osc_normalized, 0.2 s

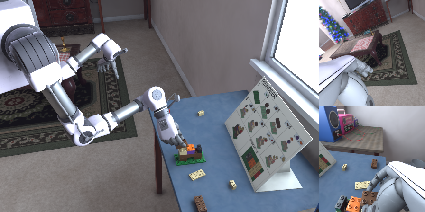R 462 -396 851, 45 -23 -86, -59 -80 -9, 16, tips 14 23 124, 22 62 125, 5 45 63, -12 42 56, -28 40 51. L 521 274 865, 13 1 -99, 4 -100 0, 96, tips 15 12 123, 26 -105 124, 5 -106 125, -16 -106 122, -40 -102 103. Base. Camera -128 -1023 1664, 49 64 -59, 79 -62 -2

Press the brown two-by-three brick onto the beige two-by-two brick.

[-0.011, 0.038, -0.071, 0.000, 0.001, -0.085, 0.99, 0.000, 0.000, 0.000, 0.000, 0.000, 0.000, 0.000, 0.000, 0.000, 0.000, 0.000, 0.000, 0.000, 0.000, 0.000, 0.000, 0.000, 0.000, 0.000, 0.000, 0.000, -1.00, 0.000, 0.000, 0.000, 0.000, 0.000, 0.000, 0.000, 0.000, 0.000, 0.000, 0.000, 0.000, 0.000, 0.000, 0.000, 0.000, 0.000, 0.000]
